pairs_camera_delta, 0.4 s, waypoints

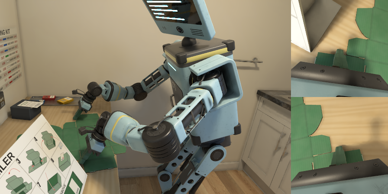R -417 123 1214, -58 81 11, -36 -37 86, 0. L -270 270 867, -58 81 10, -37 -37 86, 0. Base. Camera 599, 9 -93 -36

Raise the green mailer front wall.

R: position x=+7 y=-21 z=-18 rotation rx=+0.9 ry=+0.8 rz=-1.9 grip=+40 | L: position x=+26 y=-35 z=+19 rotation rx=+0.0 ry=+0.1 rz=-0.3 | base forward=+0 left=+0 turn_left=+0.0
